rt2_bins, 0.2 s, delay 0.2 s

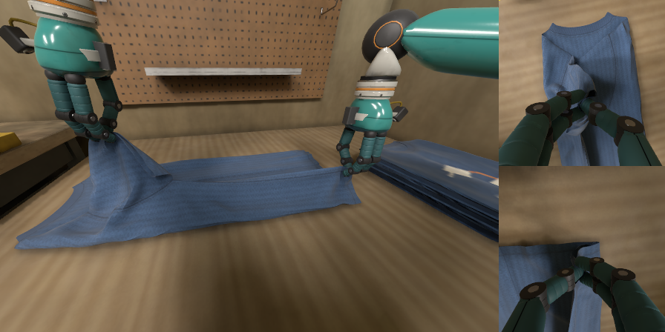R 461 -307 74, -7 1 -100, -100 0 7, 0, tips 0 -6 146, 12 0 146, -12 3 147. L 519 169 172, 7 17 -98, 97 -22 3, 0, tips 0 6 146, 12 -4 147, -12 -2 147. Base. Head -12 30. Camera 197 -19 264, 85 -18 -50, -21 -98 0

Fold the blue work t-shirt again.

0 131 128 123 128 139 128 255 128 128 128 128 128 128 128 128 128 140 128 114 124 130 123 255 128 128 128 128 128 128 128 128 128 128 128 128 128 128
